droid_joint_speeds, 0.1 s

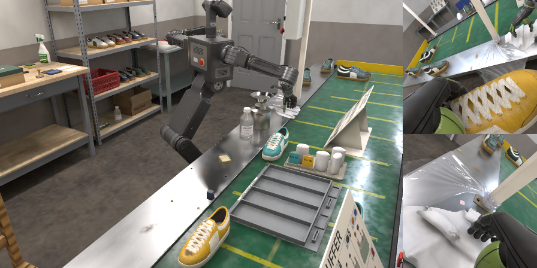R joints 68 52 -101 97 45 -31 44, 501 -203 25, 0 2 -100, 90 45 1, 70, tips 15 4 125, 21 89 125, 4 89 125, -12 90 121, -28 92 108. L joints 91 98 -74 137 95 -65 12, 331 299 310, 1 0 -100, -87 50 0, 74, tips 15 0 124, 21 -89 125, 4 -89 125, -12 -89 122, -27 -88 109. Torso joints 427. Base. Camera -1040 -1735 837, 45 79 -43, 87 -50 -1

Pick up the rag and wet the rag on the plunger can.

[-0.01, 0.01, 0.00, 0.00, -0.01, 0.01, 0.00, 0.27, 0.000, 0.000, 0.000, 0.000, 0.000, 0.000, 0.000, 0.000, 0.000, 0.000, 0.000, 0.000, 0.000, 0.000, 0.000, 0.00, 0.00, 0.00, 0.00, 0.00, 0.00, 0.00, 0.39, 0.000, 0.000, 0.000, 0.000, 0.000, 0.000, 0.000, 0.000, 0.000, 0.000, 0.000, 0.000, 0.000, 0.000, 0.000, 0.000, 0.000, 0.000, 0.00]
